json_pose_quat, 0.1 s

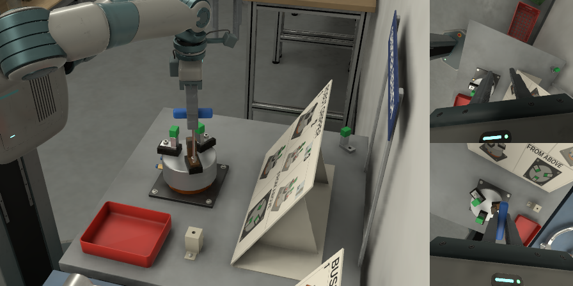R 508 155 233, 0 0 -100, 57 -82 0, 17. L 432 415 326, 0 -1 -100, 67 74 0, 44. Base. Camera 1092 -637 877, -45 68 -58, 84 55 0
{"right": {"position": [0.508, 0.155, 0.233], "rotation": [0.000, 0.955, 0.298, -0.001], "gripper": 0.017}, "left": {"position": [0.432, 0.415, 0.326], "rotation": [0.001, 0.359, 0.933, -0.002], "gripper": 0.044}, "base": [0.000, 0.000, 0.000]}

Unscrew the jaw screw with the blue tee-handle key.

{"right": {"position": [0.509, 0.154, 0.232], "rotation": [-0.005, 0.828, 0.561, 0.001], "gripper": 0.000}}
